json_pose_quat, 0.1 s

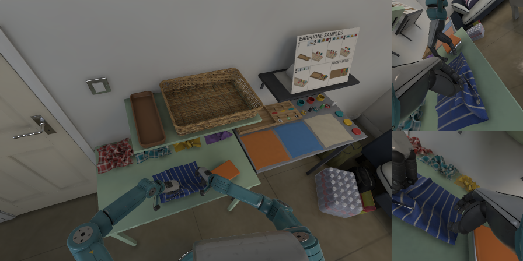R 513 -94 56, 7 21 -98, 100 1 7, 36, tips 15 22 124, 21 72 125, 4 72 125. L 487 61 58, 1 -3 -100, -22 98 -3, 0, tips 14 -43 123, 20 -56 125, 3 -52 124. Base. Camera 156 110 1095, 53 -23 -81, -32 -95 6
{"right": {"position": [0.513, -0.094, 0.056], "rotation": [0.050, -0.697, -0.708, -0.098], "gripper": 0.036, "thumb": [0.015, 0.022, 0.124], "index": [0.021, 0.072, 0.125], "middle": [0.004, 0.072, 0.125]}, "left": {"position": [0.487, 0.061, 0.058], "rotation": [0.003, -0.109, 0.994, -0.017], "gripper": 0.000, "thumb": [0.014, -0.043, 0.123], "index": [0.020, -0.056, 0.125], "middle": [0.003, -0.052, 0.124]}, "base": [0.000, 0.000, 0.000]}

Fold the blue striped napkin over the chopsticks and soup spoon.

{"right": {"gripper": 0.035, "thumb": [0.016, 0.021, 0.124], "index": [0.021, 0.073, 0.125]}, "left": {"position": [0.477, 0.060, 0.059], "rotation": [0.002, -0.109, 0.994, -0.017], "thumb": [0.018, -0.064, 0.114], "index": [0.020, -0.038, 0.117], "middle": [0.004, -0.046, 0.121]}}
